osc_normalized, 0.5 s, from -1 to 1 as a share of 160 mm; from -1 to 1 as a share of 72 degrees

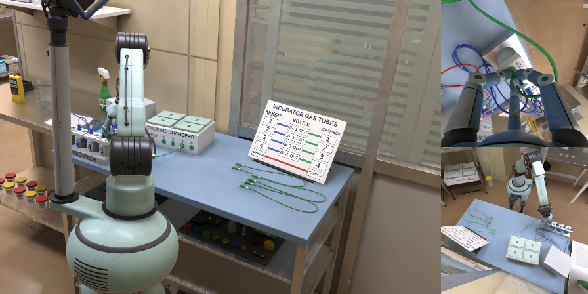R 414 403 125, -17 34 -93, -37 85 38, 7, tips 0 -14 144, 9 4 145, -9 5 145. Base. Camera -1013 -704 897, 84 35 -42, 41 -91 5

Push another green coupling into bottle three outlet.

[-0.001, -0.003, -0.040, 0.000, 0.000, 0.000, 0.91, 0.000, 0.000, 0.000, 0.000, 0.000, 0.000, 0.000, 0.000, 0.000, 0.000, 0.000, 0.000]
